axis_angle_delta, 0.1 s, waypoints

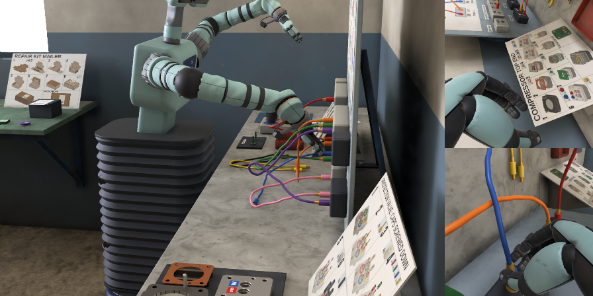R 619 -341 128, 65 -14 -75, -3 98 -21, 11, tips 16 29 103, 18 54 105, 2 50 104. L 472 465 385, 58 21 -79, -35 94 0, 28, tips 13 -19 105, 18 -59 105, 3 -60 105. Base. Camera 687 -2131 659, -20 94 -28, 98 20 -2

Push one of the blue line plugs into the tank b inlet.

right position: -0.3 0.1 -0.1; rotation: 0.08 -0.73 -0.68 0.8; gripper: 1.5; thumb: -0.1 -0.4 0.0; index: 0.0 0.4 0.0; middle: 0.0 0.3 0.0
left position: -0.1 0.0 0.0; gripper: 2.8; thumb: 0.0 0.0 0.0; index: 0.0 0.0 0.0
base: 0.0 0.1 0.0
